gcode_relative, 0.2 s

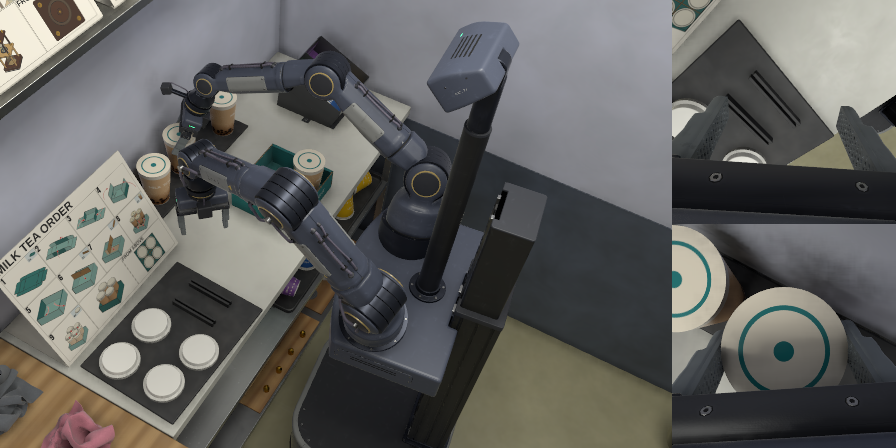R 729 -156 146, 39 18 -90, 43 -90 0, 86. L 507 116 196, 0 0 -100, -79 -61 0, 87. Base. Camera -65 1069 1564, 16 -61 -77, -93 -36 9

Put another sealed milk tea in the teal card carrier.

T1 G91 G1 X-29.0 Y0.2 Z30.2 A0.0 B0.3 C1.0 S78.2
